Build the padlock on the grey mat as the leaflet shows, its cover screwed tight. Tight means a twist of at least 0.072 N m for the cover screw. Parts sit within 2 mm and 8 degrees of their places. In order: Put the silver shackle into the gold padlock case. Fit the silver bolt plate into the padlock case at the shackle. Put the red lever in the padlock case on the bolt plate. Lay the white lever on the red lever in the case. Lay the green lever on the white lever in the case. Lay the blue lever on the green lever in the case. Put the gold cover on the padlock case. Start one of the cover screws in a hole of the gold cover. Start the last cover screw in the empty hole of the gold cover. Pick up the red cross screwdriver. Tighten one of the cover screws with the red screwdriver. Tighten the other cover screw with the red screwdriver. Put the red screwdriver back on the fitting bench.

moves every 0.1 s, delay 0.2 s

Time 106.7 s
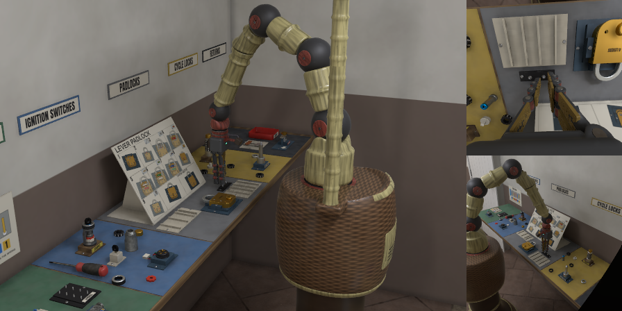C520 R486712778500600500461500408016e527555739

R501501499
hold
R501499499500500500490
hold
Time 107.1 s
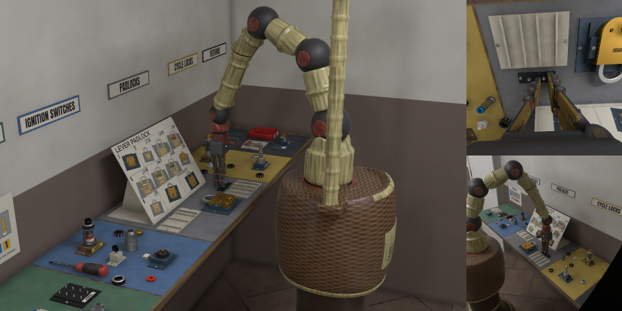C520 R486714778500600500461500408016e526557740

hold
hold
hold
hold
hold
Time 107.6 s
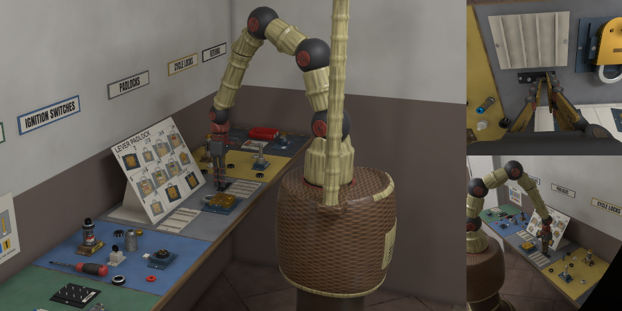C520 R486714778500600500461500408009e526557740

R501498500500500500497
hold
hold
R501491499
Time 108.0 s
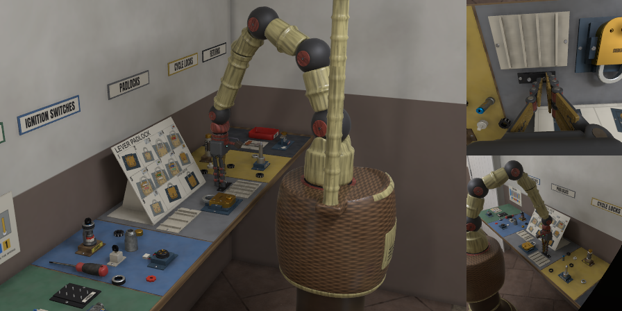C520 R486715778500600500461500408008e526557740

R501484497500502500500
R503477490500510500500
R506474481500519500500
R509480470501530500500
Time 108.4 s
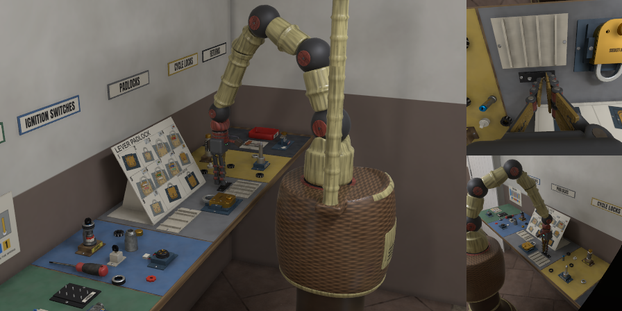C520 R486712777500600499460500408008e528555738

R511490461500539500500
R512496457500543499500
R512498458500543499500
R512499462500539500500
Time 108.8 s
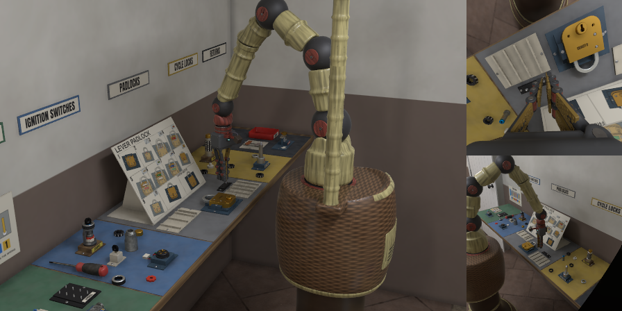C520 R490704766499600500426500433008e533547729

R511499466499535500500
R509500472499529500500
R507502479499523500500
R505504487499514500500
